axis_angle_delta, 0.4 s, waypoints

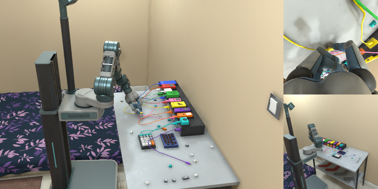R 424 118 29, 48 -22 -85, 77 -36 53, 0, tips 0 21 128, 20 0 157, 0 -19 95, -20 0 158. Base. Camera 322 -1707 1115, 6 89 -46, 100 -6 2

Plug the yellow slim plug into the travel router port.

position: 0.0 -0.2 0.1; rotation: -0.01 0.00 1.00 10.7; thumb: 0.0 0.6 -0.6; index: 0.0 0.0 0.0; middle: 0.0 -0.5 0.3; ring: 0.0 0.0 0.0
base: 0.0 0.0 0.0
